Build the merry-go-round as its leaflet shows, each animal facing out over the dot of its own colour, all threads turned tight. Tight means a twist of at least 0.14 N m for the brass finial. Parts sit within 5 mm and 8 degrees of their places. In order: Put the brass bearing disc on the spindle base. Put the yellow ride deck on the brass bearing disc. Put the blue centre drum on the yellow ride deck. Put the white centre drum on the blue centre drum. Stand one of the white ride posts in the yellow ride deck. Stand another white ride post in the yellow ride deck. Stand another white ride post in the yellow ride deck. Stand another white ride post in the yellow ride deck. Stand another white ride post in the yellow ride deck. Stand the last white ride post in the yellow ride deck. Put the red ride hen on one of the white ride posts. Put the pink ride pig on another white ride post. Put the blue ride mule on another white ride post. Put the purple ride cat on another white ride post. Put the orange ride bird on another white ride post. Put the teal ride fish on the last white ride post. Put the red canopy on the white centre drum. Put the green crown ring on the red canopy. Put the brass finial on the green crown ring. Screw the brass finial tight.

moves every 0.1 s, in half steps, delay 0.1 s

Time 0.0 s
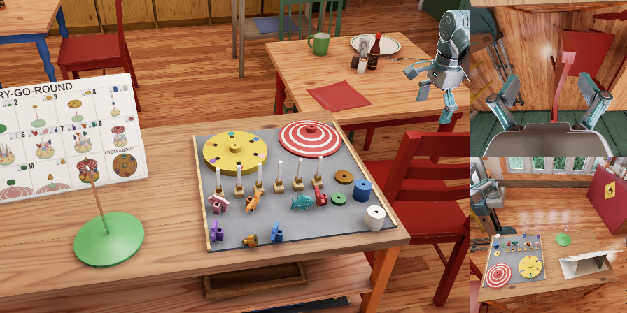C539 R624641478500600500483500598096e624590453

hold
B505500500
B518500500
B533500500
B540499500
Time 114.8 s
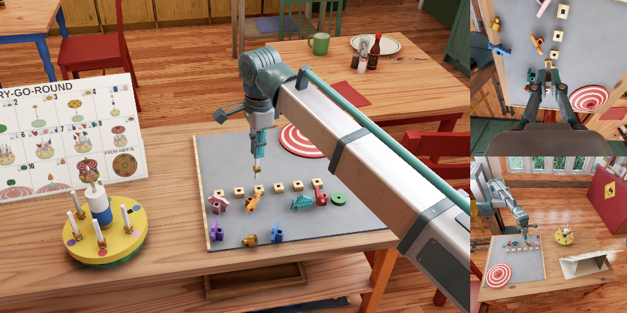C539 R507651450500600500465500594008e520598429

R362500462500484502500
R362500462500482502500
R362500462500482502500
R363500460500482500500
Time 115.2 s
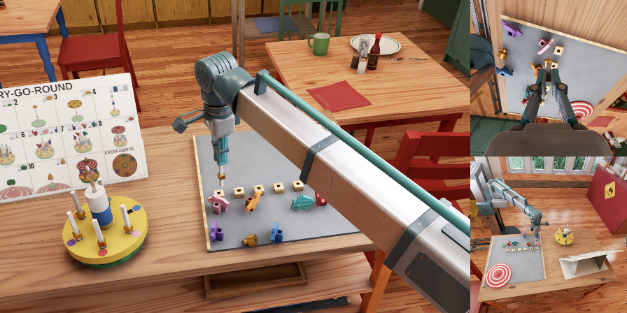C539 R484651444500600500456500590008e500598425

R363500460500482500500
R363500460500482500500
R365500460500482502500
R365500460500484502500
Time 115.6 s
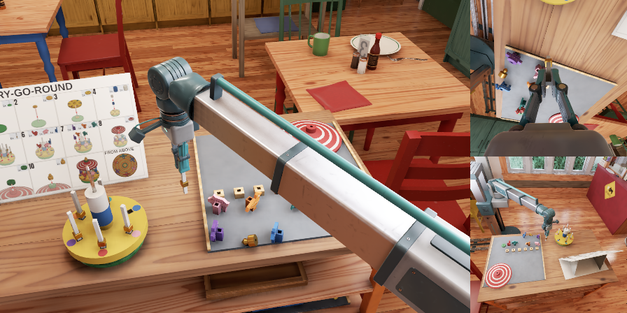C539 R462651438501600500447500585008e479598420

R368500462500484502500
R382500467500486500500
R400502473498488500500
R431512481498492500500
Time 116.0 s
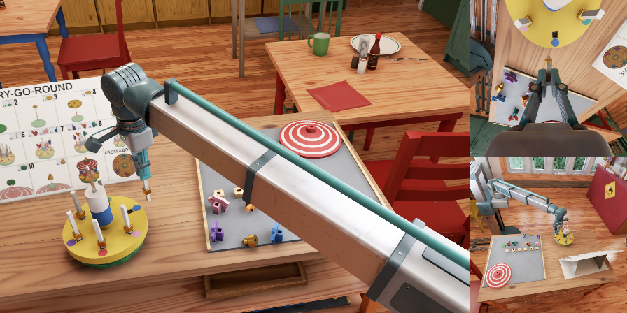C539 R440651432500600501439500579008e459597416

R459520487500494502500
R482520495
R494512498
R498504498500500500500
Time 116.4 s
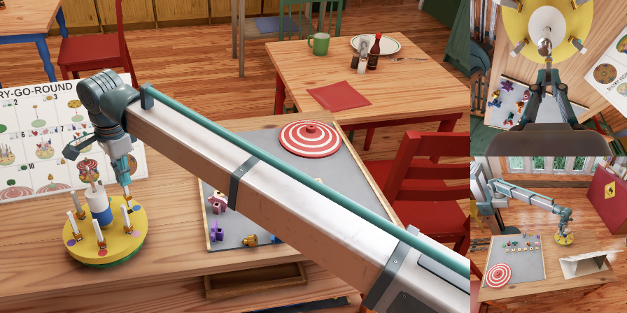C539 R431653429500600500436500577008e451599414

hold
R500500500
hold
R500502500
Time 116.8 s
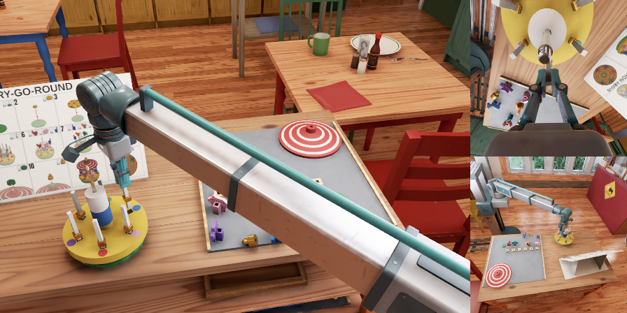C539 R431654429500600500436500577008e451600414

R500508500
R498512500
R498514500500502500500
R498514500
R498514498
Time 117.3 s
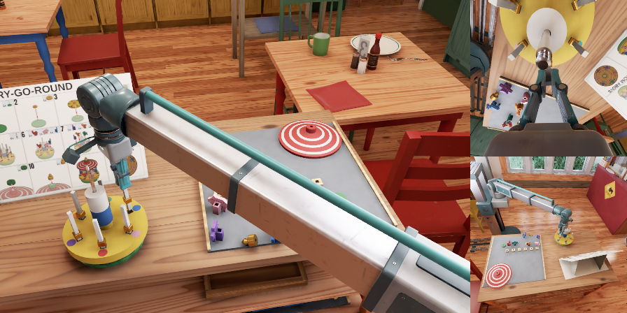C539 R431655429500600500436500577008e451601414

R500516500
R500516500
R500516500
R500514500
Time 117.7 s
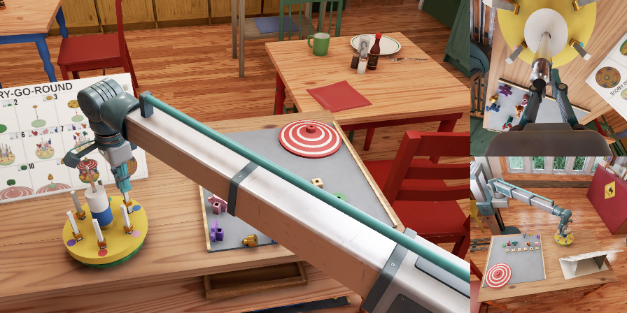C539 R431658429500600500437500577008e450603414

R500514500
R500516500
R500516500
hold
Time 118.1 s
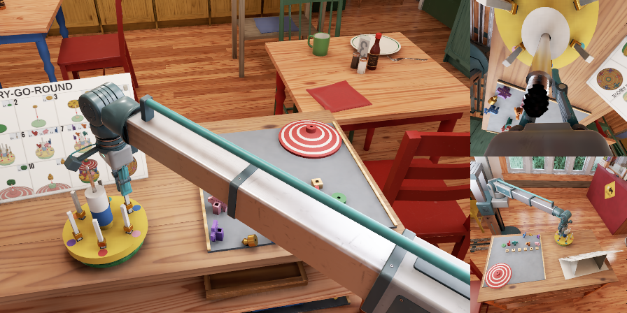C539 R431660429500600500437500577008e450606414

hold
hold
hold
R500500500500500500513
hold
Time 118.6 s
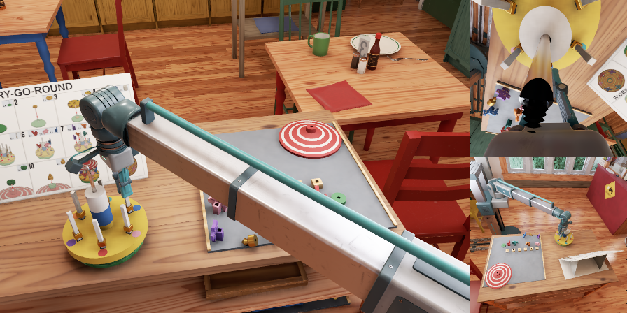C539 R431662429500600500437500577008e450607414

hold
hold
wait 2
R500490500
R500470500
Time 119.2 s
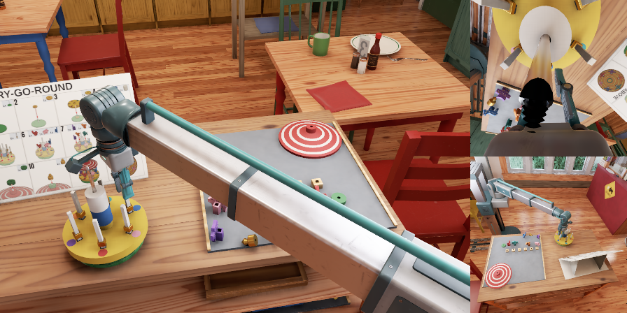C539 R431662429500600500437500577021e450607414

R506448500500502500500
R518432503500508500500
R542440507500520500500
R571466511500536500500
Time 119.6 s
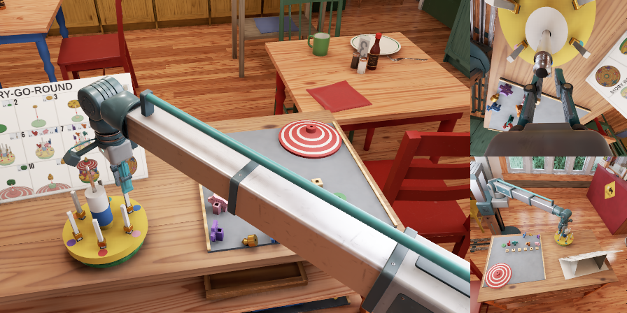C539 R431655429500600500438500578021e451601414

R599496515500548500503
R621514521500560500500
R631522521500564500505
R637524524500568500500
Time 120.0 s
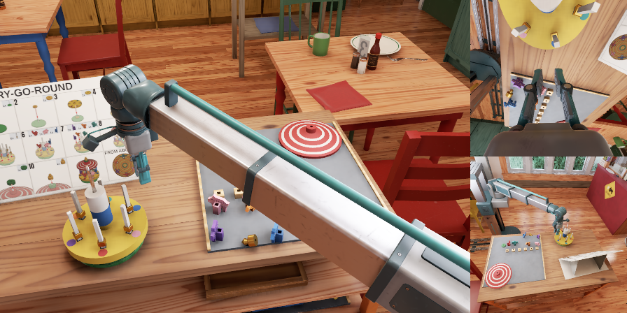C539 R445652431500600500458500591022e464598415

R637526522500568500500
R639526522500568500500
R639526522500568500503
R639524522500568500500
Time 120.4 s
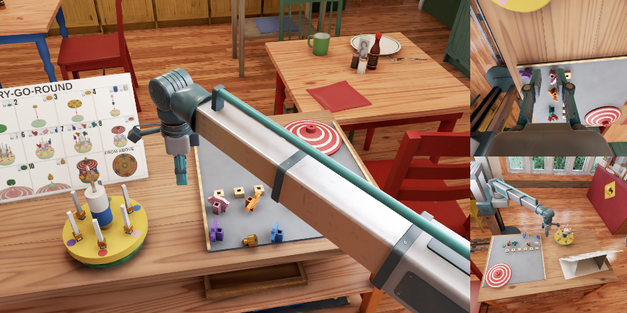C539 R467656435500600500495500600026e485602417

R639524522500568500500
R639524522500568498500
R639526522500568498503
R639526524500568498500
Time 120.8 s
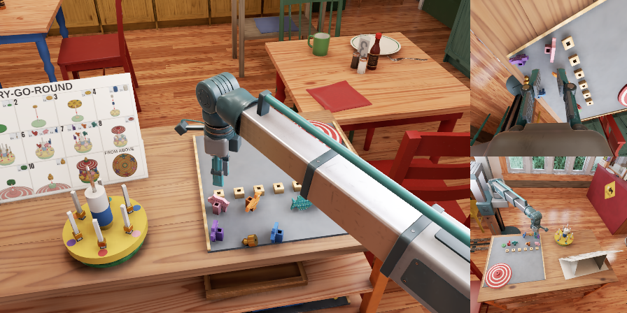C539 R490660438499600500533500594029e506606419

R639526524500570500500
R639524522500570500500
R639524522500568500503
R639524522500568500500
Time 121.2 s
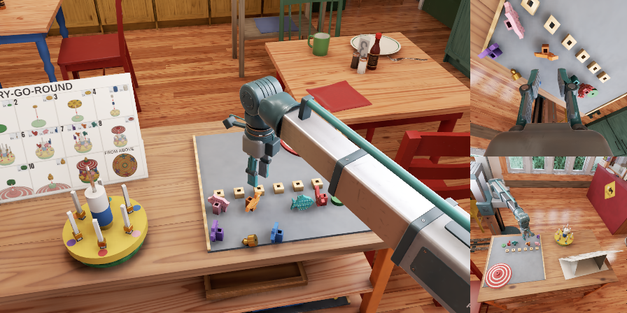C539 R513664442500600500567500574032e527609421

R637526522500568500500
R637526522500568500500
R627524521500562498503
R611520518500554498500
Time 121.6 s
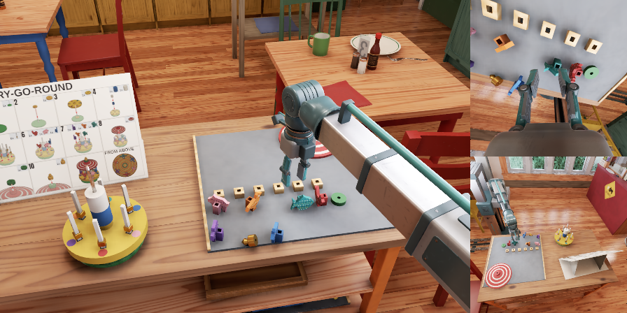C539 R535668445499600500590501544035e547613423

R585522514500542498500
R556528508500528500500
R528526504
R512518503
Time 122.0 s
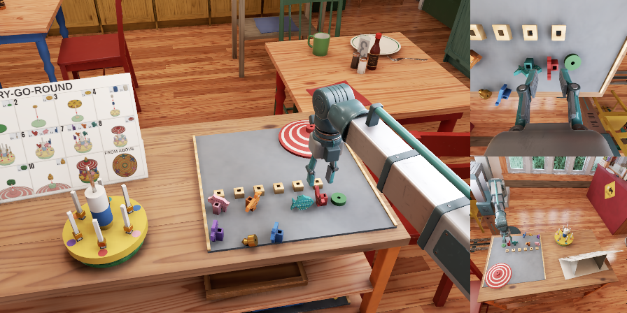C539 R551672448500600500598500518038e560616424

hold
hold
hold
R498514498
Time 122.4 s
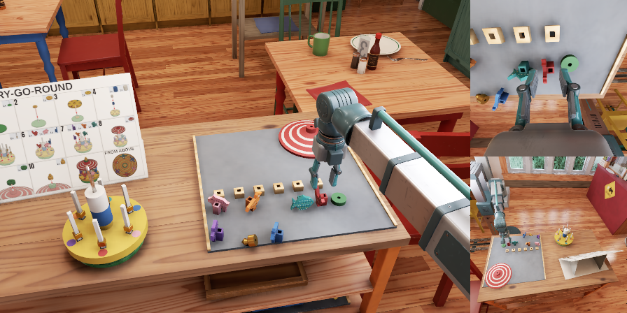C539 R553674448500600500599500516038e562618425

R498530498
R500548498
R500556500
R500550500
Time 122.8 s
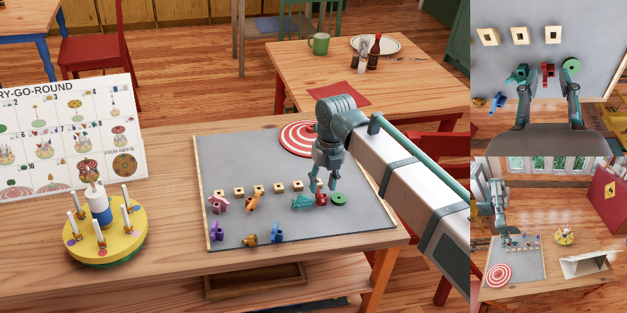C539 R553679448500600500599500516038e562621424

R500540500
hold
hold
R500502500
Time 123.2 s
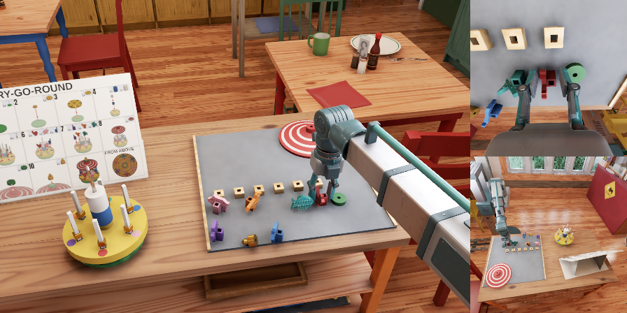C539 R553685448500600500599500516038e562628424

R500502500500500500476
hold
hold
hold
hold
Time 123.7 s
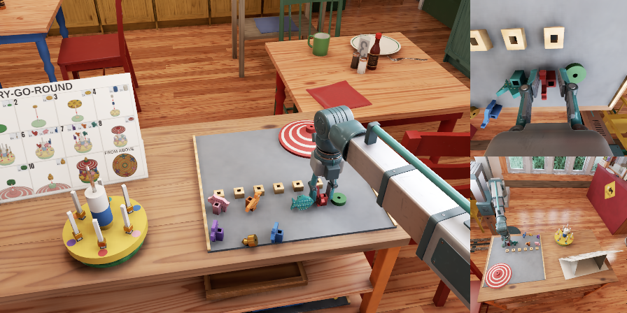C539 R553686448500600500599500516027e562628424

hold
hold
hold
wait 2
R500478500
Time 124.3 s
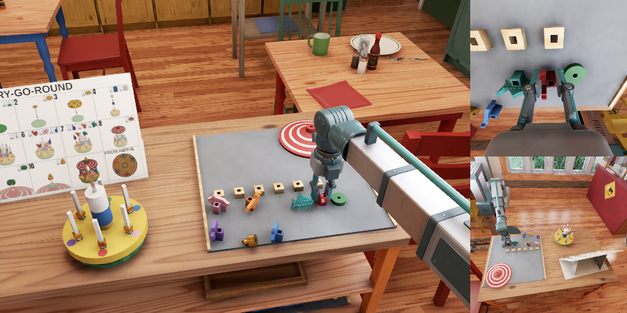C539 R553686448500600500599500516024e562628424

R496456500
R484424495500496500500
R465406487500488500500
R434412475500476498500
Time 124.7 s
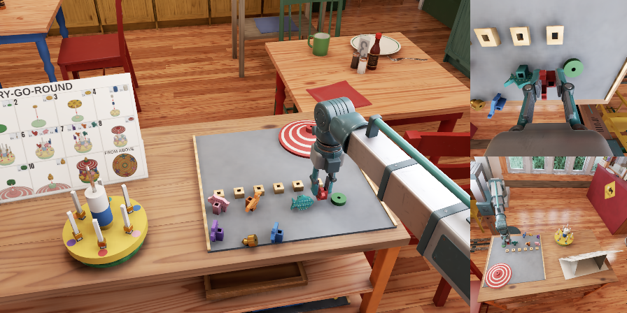C539 R551678448500600500599500517024e561623424

R404428465500466498500
R381450457500460500500
R369464452498456500500
R365472452498454502500
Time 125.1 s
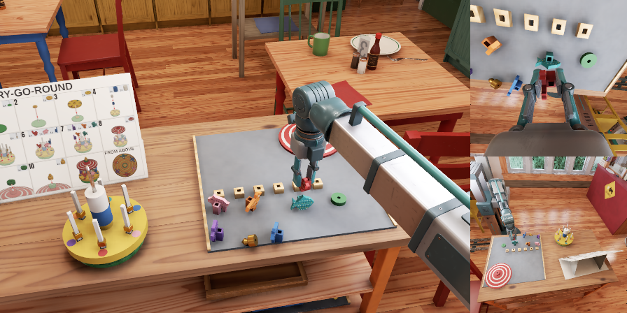C539 R536666442500600501594499535024e549612420

R363474450498454500500
R363476452500454502500
R363474450500454500500
R365474450500454502500
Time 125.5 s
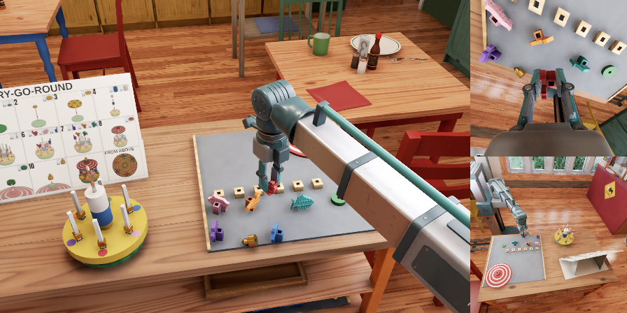C539 R514662434500600500582500558024e530608415

R365474450500454500500
R365474450500454502500
R363476452500454500500
R363476452500454502500
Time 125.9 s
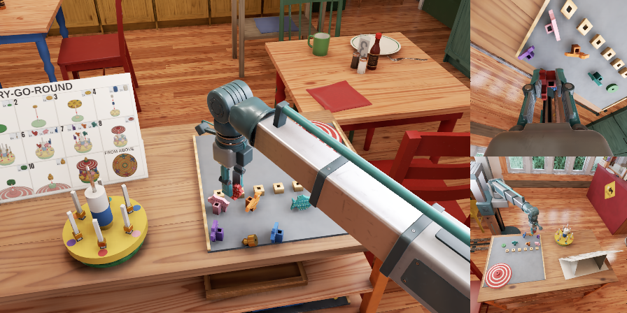C539 R492658426500600500564499577024e510604408

R363476452498454500500
R363474450498454502500
R363474450500454500500
R365474450500454500500
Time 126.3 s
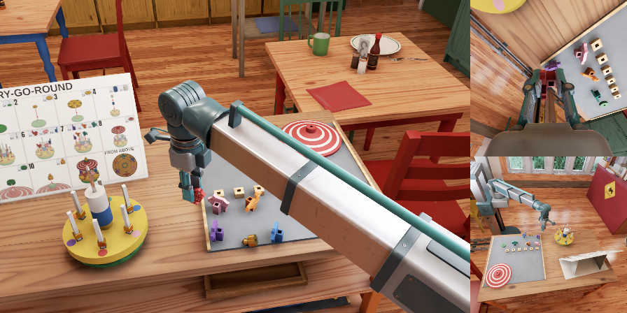C539 R469654419500600500542500591024e490601403

R365474452500454500500
R365474452500454502500
R365474452500454502500
R365474450500454502500
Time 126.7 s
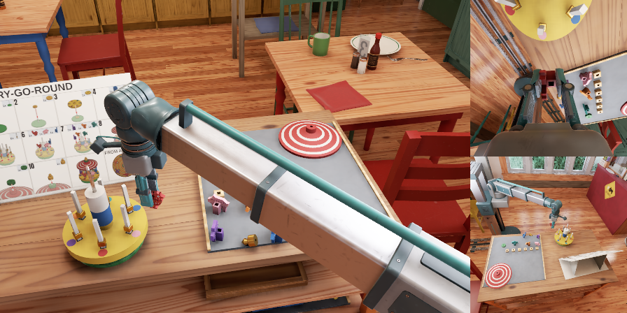C539 R447649411500600500516500599024e469597397

R369476452500456500500
R383478457500460500500
R400484465500466500500
R430498475498476500500
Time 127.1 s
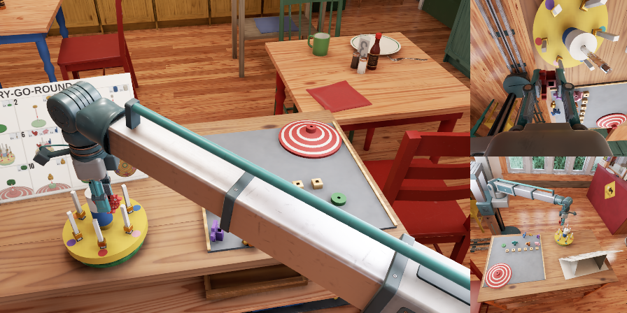C539 R426645404501600500492500600024e449593391

R457512485498486502500
R480516493500492502500
R492512495
hold
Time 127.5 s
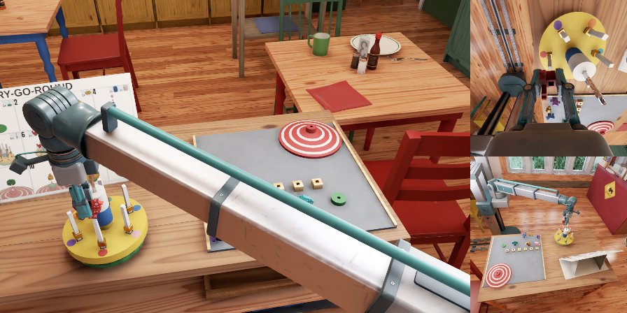C539 R419647401500600500483500599024e440593389

R500502500500500500500
hold
hold
hold
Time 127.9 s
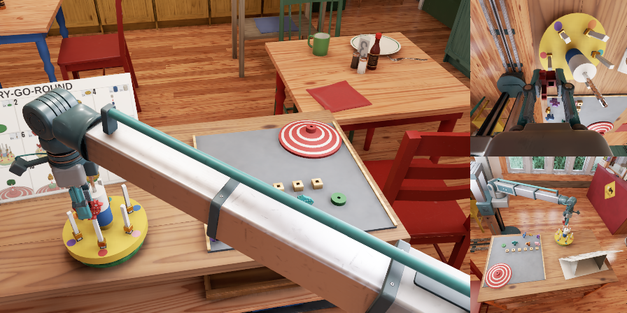C539 R419647401500600500483500599024e440594389

hold
R500504500
R500510500
R500514498500502500500
R500516498
R498514498
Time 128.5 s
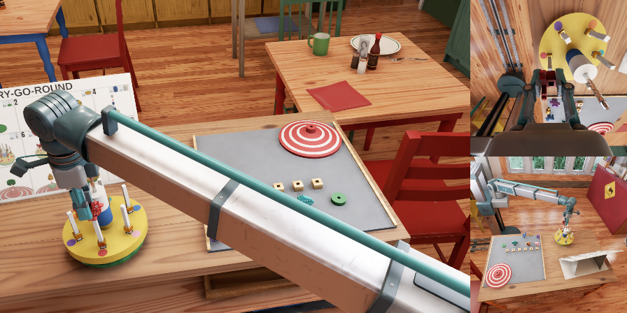C539 R419648401500600500483500599024e440595389

R498514500500502500500
R498514500
R500514500
R500514500
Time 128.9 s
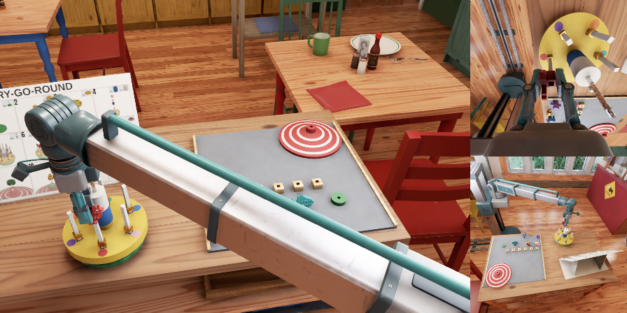C539 R418651401500600500484500599024e440597388

R500514500
hold
hold
hold
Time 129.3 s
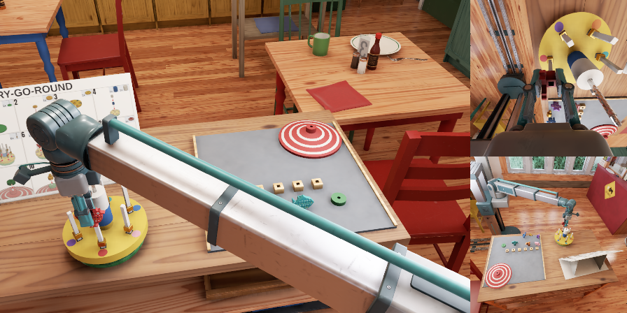C539 R418653401500600500484500599024e440599388

hold
R500516500
R500532500
R500552500
R500564500
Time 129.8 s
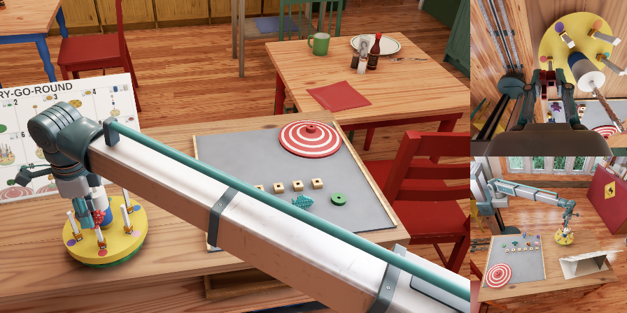C539 R418655401500600500484500599024e440601388

R500562500
R500554500
R500538500
R500524500
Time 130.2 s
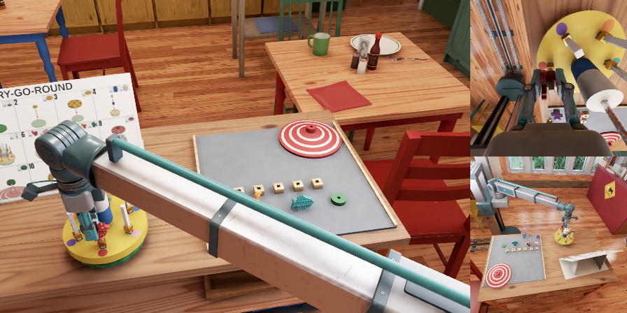C539 R418665401500600500484500599024e440610388

R500514500
hold
hold
hold
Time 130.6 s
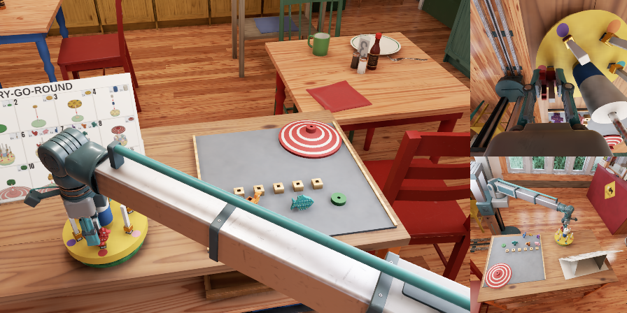C539 R418668401500600500484500599024e440613388

R502500500500500500510
hold
hold
R500500500
hold
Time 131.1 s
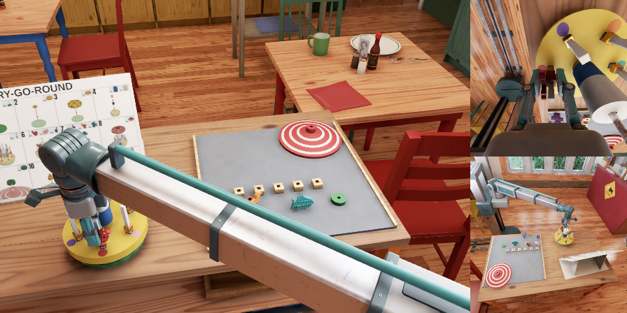C539 R419668401500600500484500599030e441613388

hold
R500498500
R500482500
R500460500
R500428500
